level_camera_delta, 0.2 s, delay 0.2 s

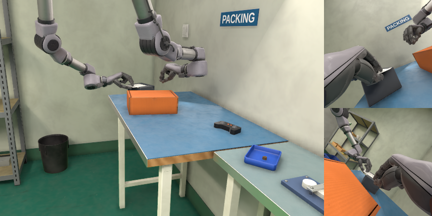R 13 236 1314, -49 76 42, -56 -65 52, 0, tips 14 43 124, 21 53 125, 5 51 125, -12 41 60, -27 39 54. L -168 297 1446, 83 55 11, -50 81 -30, 7, tips 15 -34 124, 21 -55 125, 5 -58 125, -11 -40 66, -27 -38 60. Base. Camera 377, 1 28 96, 100 -4 0

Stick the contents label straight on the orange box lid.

R500500500t500504499i500498499m500499500r500500499l500500500 L501497500500500500495t500497500i500504500m500500500r500500500l500500500
